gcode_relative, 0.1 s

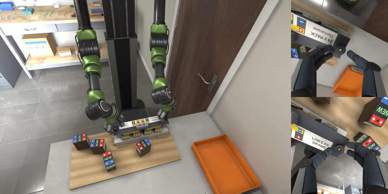R 606 -158 170, 0 -1 -100, 56 -83 1, 35, tips 0 -26 145, 12 25 146, -12 26 146. L 605 144 170, 0 -1 -100, -32 95 -1, 36, tips 0 27 145, 12 -26 146, -12 -24 146. Base. Camera 1071 -144 901, -65 21 -73, 27 96 4

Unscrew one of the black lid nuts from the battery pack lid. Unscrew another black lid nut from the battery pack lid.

T1 G91 G1 X-0.9 Y0.1 Z0.4 A0.3 B0.1 C-12.4 S40.8
T2 G91 G1 X-0.5 Y-0.4 Z0.5 A0.3 B0.0 C-12.4 S41.2
